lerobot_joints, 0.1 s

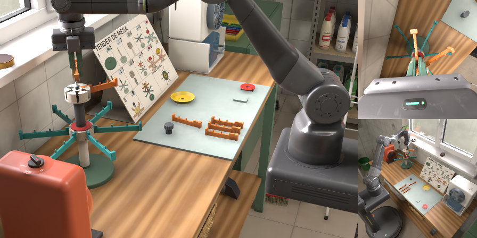R joints -21 51 39 0 90 80, 707 173 302, 0 0 -100, -86 -50 0, 5. Torso joints 537. Base. Camera 2 1255 859, 31 -82 -49, -94 -35 1
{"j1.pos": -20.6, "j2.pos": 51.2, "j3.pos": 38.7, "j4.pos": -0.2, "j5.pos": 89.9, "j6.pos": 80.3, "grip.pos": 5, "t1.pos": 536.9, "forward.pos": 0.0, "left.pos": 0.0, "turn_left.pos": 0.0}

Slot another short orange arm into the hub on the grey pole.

{"j1.pos": -20.4, "j2.pos": 51.5, "j3.pos": 38.9, "j4.pos": 0.3, "j5.pos": 89.4, "j6.pos": 79.4, "grip.pos": 0, "t1.pos": 536.9, "forward.pos": -0.1, "left.pos": -0.1, "turn_left.pos": 0.0}
